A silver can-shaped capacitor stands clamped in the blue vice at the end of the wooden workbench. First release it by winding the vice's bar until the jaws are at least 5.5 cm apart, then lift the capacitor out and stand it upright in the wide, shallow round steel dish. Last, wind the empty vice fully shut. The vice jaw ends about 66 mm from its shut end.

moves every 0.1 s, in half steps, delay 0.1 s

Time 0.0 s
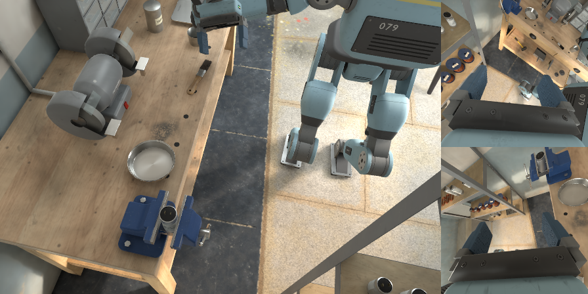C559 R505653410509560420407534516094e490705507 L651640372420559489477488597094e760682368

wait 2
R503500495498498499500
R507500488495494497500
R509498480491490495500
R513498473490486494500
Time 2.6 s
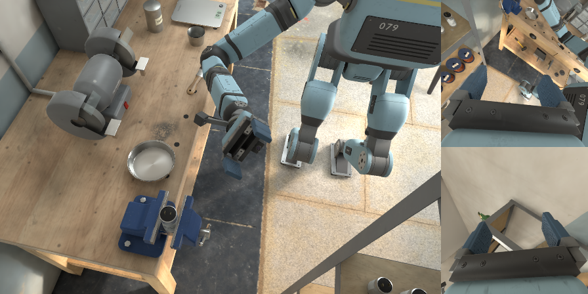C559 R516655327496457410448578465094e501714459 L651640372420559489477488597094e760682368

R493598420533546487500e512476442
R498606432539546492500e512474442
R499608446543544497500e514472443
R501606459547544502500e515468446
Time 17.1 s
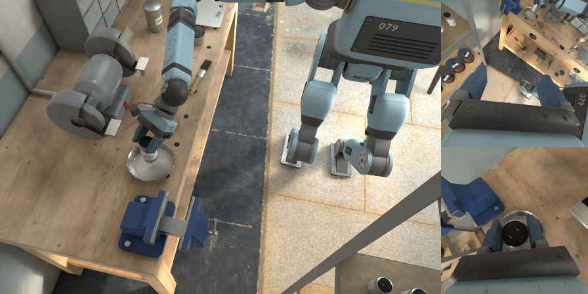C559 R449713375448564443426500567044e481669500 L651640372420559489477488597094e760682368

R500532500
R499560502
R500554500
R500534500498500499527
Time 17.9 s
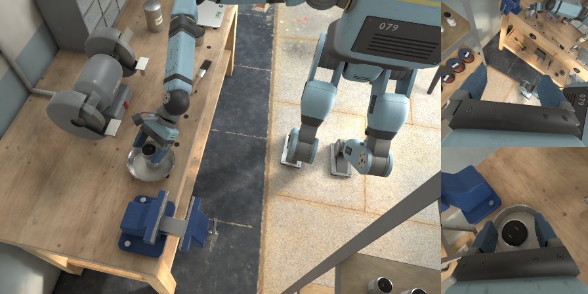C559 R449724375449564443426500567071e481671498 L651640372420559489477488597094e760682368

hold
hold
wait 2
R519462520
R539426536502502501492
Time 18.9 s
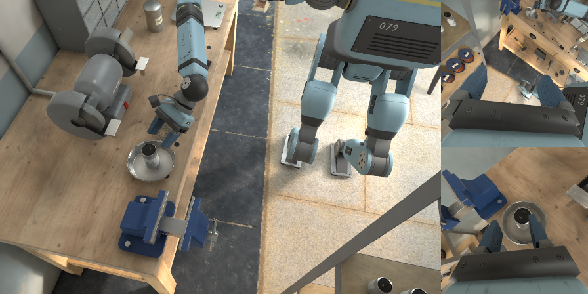C559 R462711377438558447434497575051e481669500 L651640372420559489477488597094e760682368

R564510449491530523500e501526406
R566508450490530522488
R566510453491530520500
R565512452492530521488
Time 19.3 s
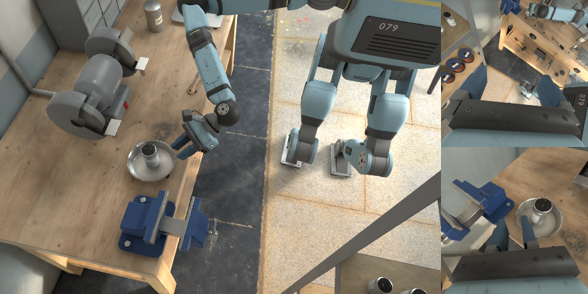C559 R477713367419543460454494588026e483676479 L651640372420559489477488597094e760682368

R565512452491530523500
R565512452490530522486
R562514453491530520500
R560522452492528521500
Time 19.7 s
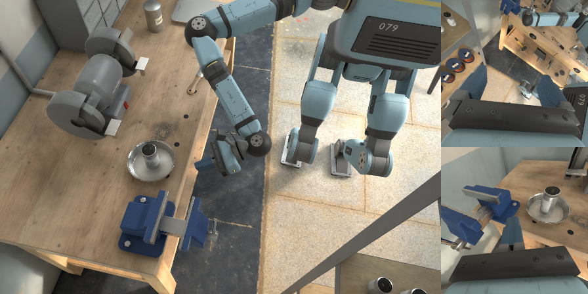C559 R491716356406526478476495597000e491685454 L651640372420559489477488597094e760682368

R558534443494524518500
R556546435495520513500e570534399
R551556432495518513500
R542560432496516511500
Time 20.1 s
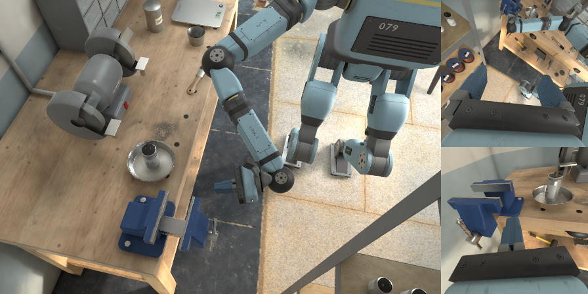C559 R504725343401514494494498600000e507693432 L651640372420559489477488597094e760682368

R518550441496512511500
R491532456497508512500
R472494468497502512500
R466464478499496513500
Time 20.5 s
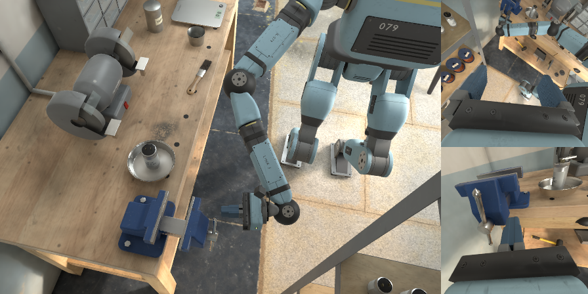C559 R504732332400504501501500600000e520698421 L651640372420559489477488597094e760682368

R476468489
R490490497
R497498498500498500500
hold
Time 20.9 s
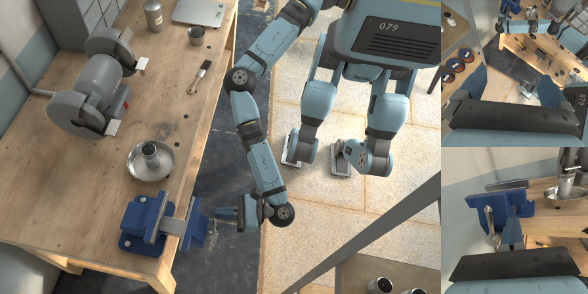C559 R501727330400500499499500600000e519696421 L651640372420559489477488597094e760682368

R499498497
R495484476500494504500
R490474450499486509500
R488480421500480504500
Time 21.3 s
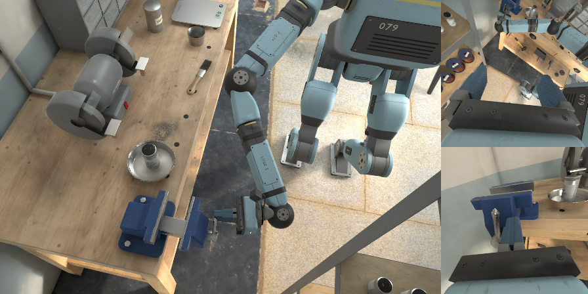C559 R499724325400497494494500600000e520694419 L651640372420559489477488597094e760682368

R485498401500476500500
R487528398501474494500
R493554404504476486500
R501580443505486480500
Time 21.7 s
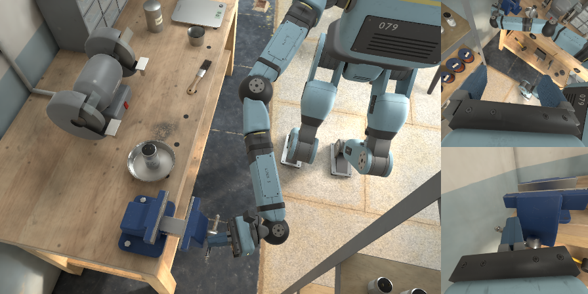C559 R496729305402502478478499598000e535696409 L651640372420559489477488597094e760682368

R505590487504494477500
R508590530504504477500
R512584563504514477500e461522531
R515556590502522485500e437516549
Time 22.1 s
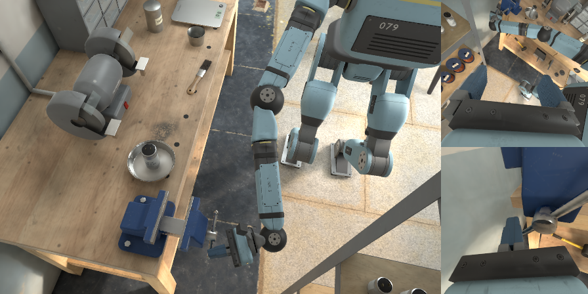C559 R498746309403518481481500598000e536702411 L651640372420559489477488597094e760682368

R514518607501526494500e426512557
R511482605501526503500
R507454601499524513500
R500422556497514521500
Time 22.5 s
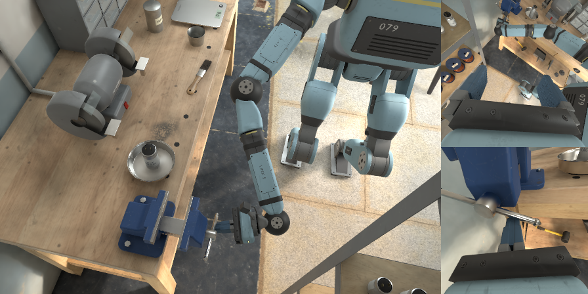C559 R501743330401515497497500600000e521702422 L651640372420559489477488597094e760682368

R493412519499508525500
R491412476499498525500
R486422441500486521500
R485450413497478512500
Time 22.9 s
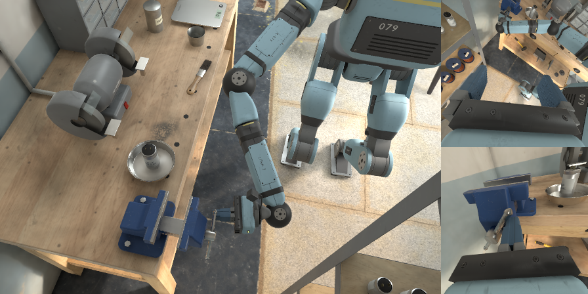C559 R498726326400498495495500600000e520695420 L650640372420559489477488597094e760682368

R485482397500474504500
R489522399501476494500
R493550404501476487500
R499582442505484480500
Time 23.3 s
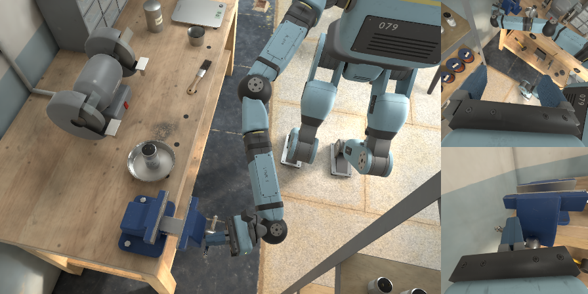C559 R494728305402501479479500598000e534696410 L651640372420559489477488597094e760682368

R506594482505494475500
R509594524503502474500e501528510
R514588559504512477500e463524532
R515560590502520485500
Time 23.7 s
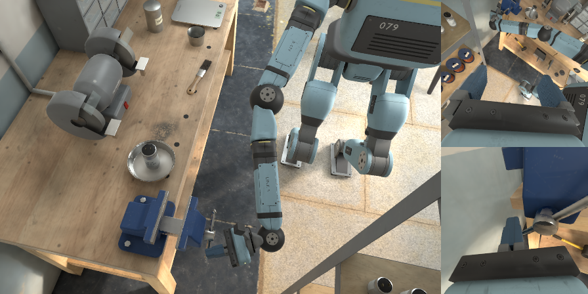C559 R496745309403517481481500598000e536701411 L651640372420559489477488597094e760682368

R514524607501526494500
R511486605501526503500
R507458603500524512500
R501424563498516520500
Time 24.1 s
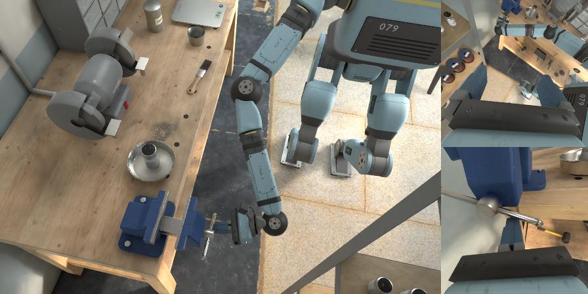C559 R499743330401516497497499600000e521702422 L651640372420559489477488597094e760682368

R496414523499508525500
R491414479499496525500
R488424445497488521500
R484448415497480512500e534472457
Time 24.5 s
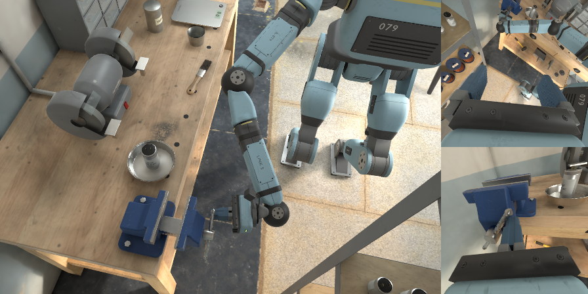C559 R497726327400498495495500600000e519695421 L650640372420560489477488597094e760682368

R484482399500474504500e551484448
R489520399500474496500
R493548404501476487500
R500582440505484480500
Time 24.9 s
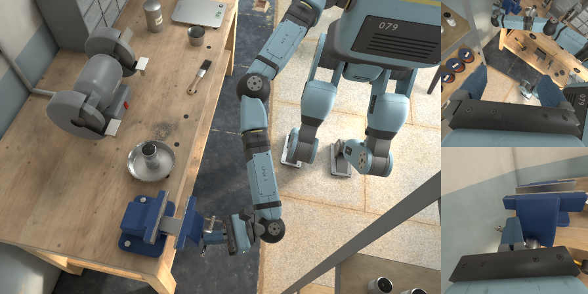C559 R493728306402501479479500598000e533695410 L651640372420559489477488597094e760682368

R506596478505492475500
R509596521505502475500
R513590558504512477500
R516564588503520483500
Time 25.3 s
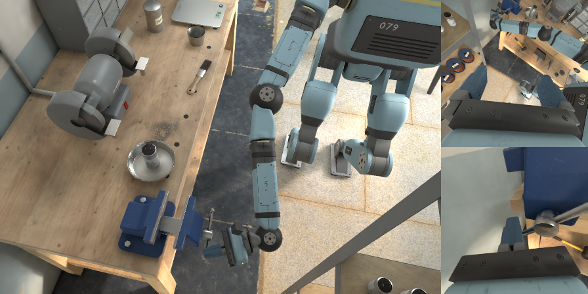C559 R495745309403517481481500598000e535702411 L651640372420559489477488597094e760682368

R514532600501524491500
R508516569500516496500e457504535
hold
hold
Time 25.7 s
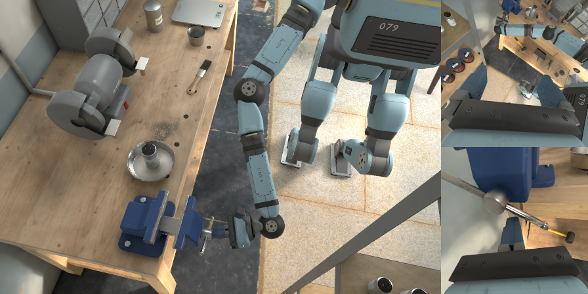C559 R497749323402520491491500600000e526703419 L651640372420559489477488597094e760682368

hold
hold
R501500503
R503486523501506503500
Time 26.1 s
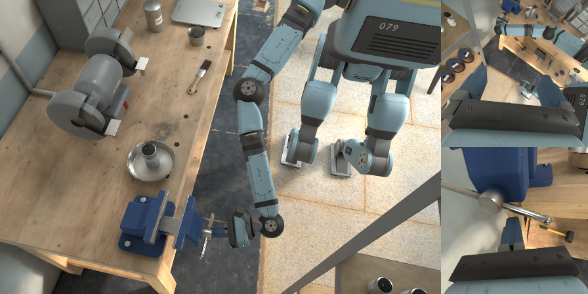C559 R497749323403521492492500600000e526703419 L651640372420559489477488597094e760682368

R505464556501514510500
R504438562499516518500
R499414546498512524500
R494406506499502525500
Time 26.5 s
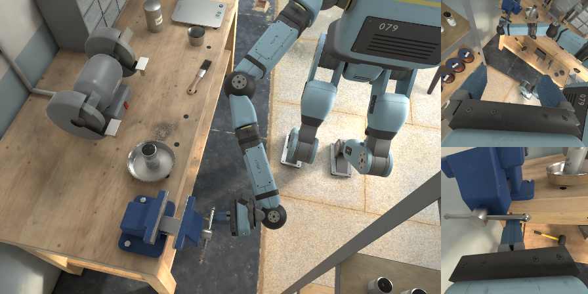C559 R497738333400510500500500600000e518699424 L650641372420560489477487597094e760682368

R488410465499492525500
R486434428498482520500
R484462403498476511500
R486498395500474500500
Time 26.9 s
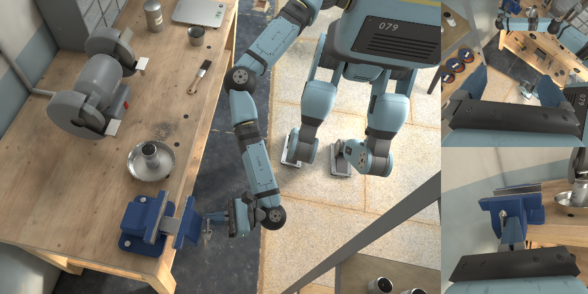C559 R493724320401496489489500599000e522694418 L650640372420559489477488597094e760682368

R490530397501474491500
R498558411500478484500
R501588454505488480500
R505596499505496475500
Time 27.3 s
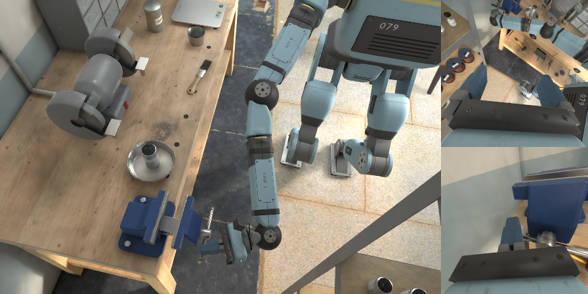C559 R492734304403506477477500597000e538698408 L651640372420559489477488597094e760682368

R510596538503506474500e485528519
R515578571503516479500
R516550597503522488500
R513510606502524497500
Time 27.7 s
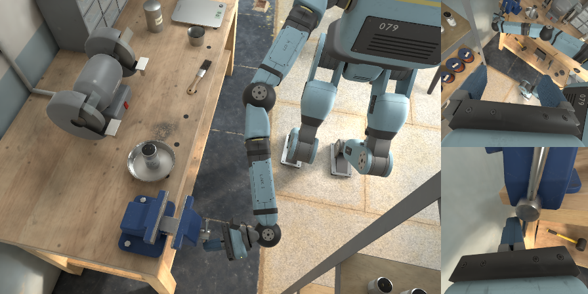C559 R494748316403520486486500599000e529702416 L651641371420559489477487597094e760682368

R512478608501526505500
R503448594498524515500
R500418548499514522500
R493412508499504525500e479458500
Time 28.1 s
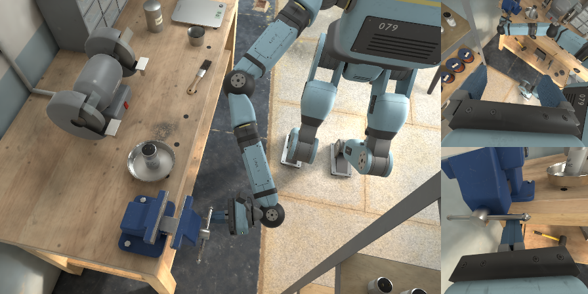C559 R496738333400510500500499600000e517700425 L650640372420559489477488597094e760682368

R489412466498494524500
R485430434498484520500
R484460408498478511500
R485498397500474500500
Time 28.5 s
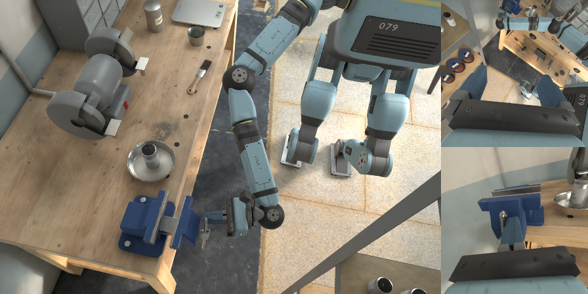C559 R492723321401496490490500600000e521693418 L651640372420559489477488597094e760682368

R490530397502474492500
R497558413502478485500
R502588453503486479500
R506596494505496475500
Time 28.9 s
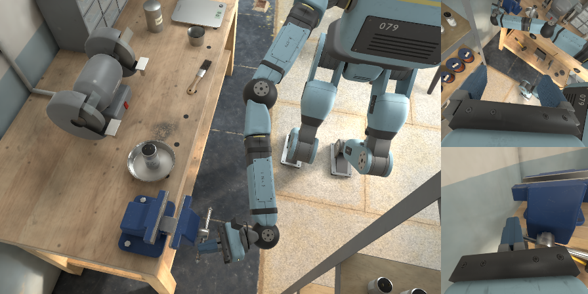C559 R490733304403506476476500597000e536697409 L651640372420559489477488597094e760682368

R511596534505506475500
R516582569505514480500e454524536
R516554597504522486500
R514514607500526496500
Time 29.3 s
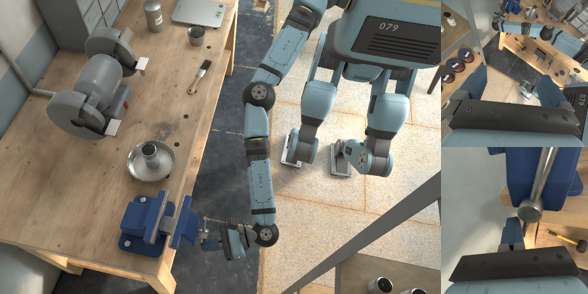C559 R493748316403520486486500599000e529702416 L651641372420559489477487597094e760682368

R512480608500528504500
R506452598499524513500
R501422554499512522500
R494416510499504525500
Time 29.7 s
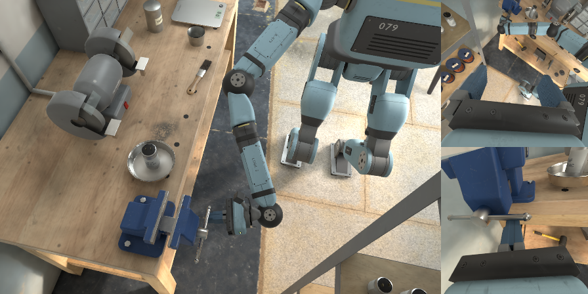C559 R494737334400510499499500600000e516699425 L650640372420559489477488597094e760682368

R489416471499494525500
R486428436498486520500
R485456410498478511500
R487494398502474501500
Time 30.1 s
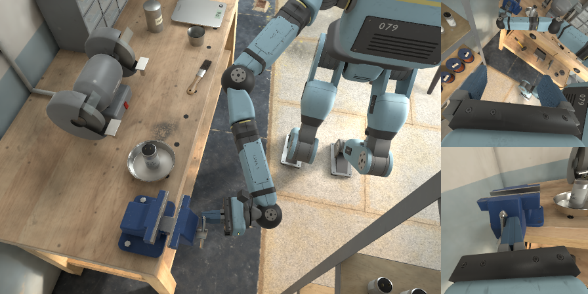C559 R491723321401496490490500600000e520693419 L651640372420559489477488597094e760682368

R490530397502474492500
R496558410502478485500
R502588448503486479500
R506596490502494476500
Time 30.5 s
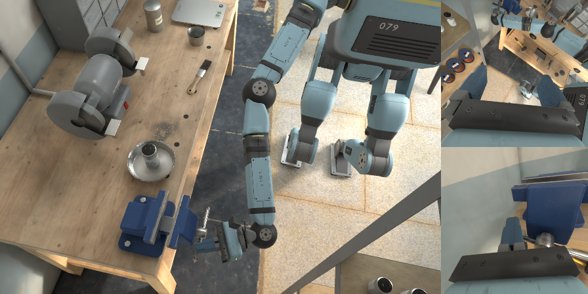C559 R489733304403506477477500597000e536698409 L651640372420559489477488597094e760682368

R510596531505504475500e495528513
R515584566506514478500
R517558595502522485500
R512530588501520491500
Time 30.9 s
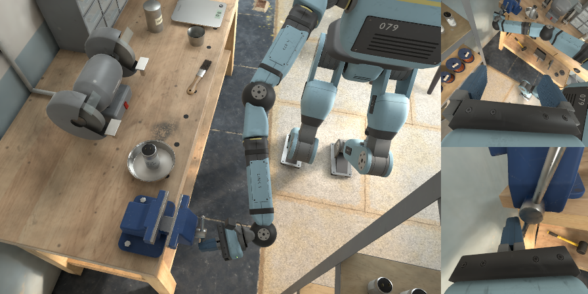C559 R491748316403519486485500599000e529702416 L651641372420559489477487597094e760682368

R504516549502512497500
R499512522501506498500
hold
hold
